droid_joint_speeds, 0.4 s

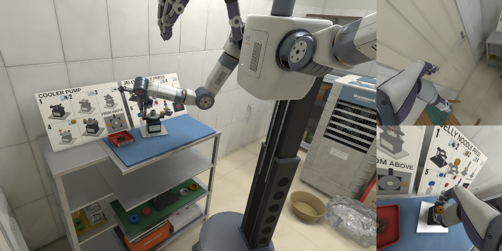R joints 22 6 2 83 -33 -107 88, 520 -386 140, 0 0 -100, -20 -98 0, 20, tips 15 31 124, 23 63 125, 7 69 126, -10 41 57, -22 41 52. L joints 11 115 19 108 109 -75 25, 442 401 646, 0 0 -100, -100 0 0, 96, tips 15 12 123, 21 -106 124, 4 -106 125, -13 -107 122, -28 -104 102. Torso joints 901. Camera 549 763 676, -22 -86 -47, -97 22 6

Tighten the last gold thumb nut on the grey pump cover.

[-0.59, 0.59, -0.16, 0.68, 1.03, 0.96, -1.40, 0.74, 0.001, -0.008, 0.000, 0.000, 0.007, 0.000, 0.000, -0.003, 0.000, 0.000, 0.000, 0.005, -0.001, -0.001, 0.004, 0.01, -0.01, -0.01, 0.00, -0.01, 0.00, 0.00, 0.00, 0.000, 0.000, 0.000, 0.000, 0.000, 0.000, 0.000, 0.000, 0.000, 0.000, 0.000, 0.000, 0.000, 0.000, 0.000, 0.002]
